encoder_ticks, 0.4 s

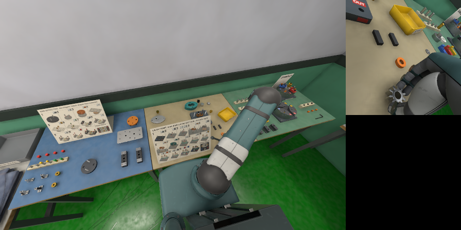R joints 52 58 131 -46 0, 317 -308 23, 0 0 -100, 61 -79 0, 24, tips 15 26 124, 21 66 125, 4 65 125. Torso joints 777. Base. Camera 13 158 900, 59 -12 -80, -20 -98 0
2644,2710,3541,1520,2050,24,15,26,124,21,66,125,4,65,125,777,0,0,2048

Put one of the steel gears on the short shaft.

2624,2555,3586,1629,2052,10,16,37,121,21,58,123,4,62,124,777,0,0,2048
